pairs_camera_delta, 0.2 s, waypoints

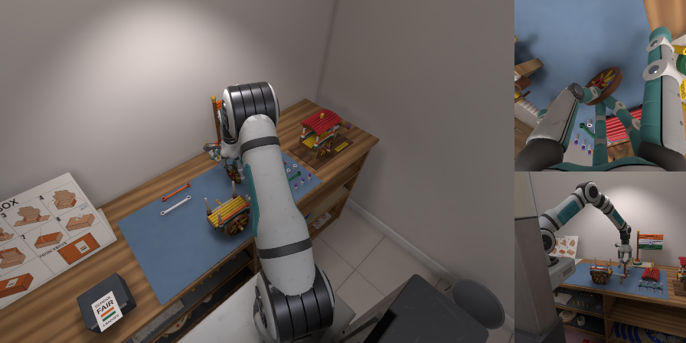R -102 -23 1067, -1 67 74, 70 -53 49, 9, tips 0 -12 146, 100 -33 140, 7 11 146, -7 11 146, -98 -32 142. Base. Camera 888, 0 -67 -74

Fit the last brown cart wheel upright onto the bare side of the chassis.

position x=+0 y=-1 z=-1 grip=-9 thumb thumb_x=+0 thumb_y=+12 thumb_z=-7 index index_x=-1 index_y=+1 index_z=+1 middle middle_x=-5 middle_y=-9 middle_z=-6 ring ring_x=+5 ring_y=-8 ring_z=-6 little little_x=-2 little_y=+0 little_z=-1 | base forward=+0 left=+0 turn_left=+0.0
